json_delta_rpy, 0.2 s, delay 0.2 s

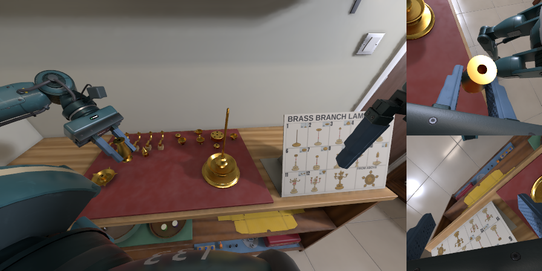R 320 -148 343, 0 0 -100, 0 100 0, 110. L 250 339 232, 1 -69 -72, -100 -2 1, 30. Base. Head 26 37. Camera 108 38 487, 72 35 -60, 44 -90 0

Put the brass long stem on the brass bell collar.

{"left": {"position": {"x": 26.7, "y": -34.3, "z": 19.0}, "grip": 0.00}}
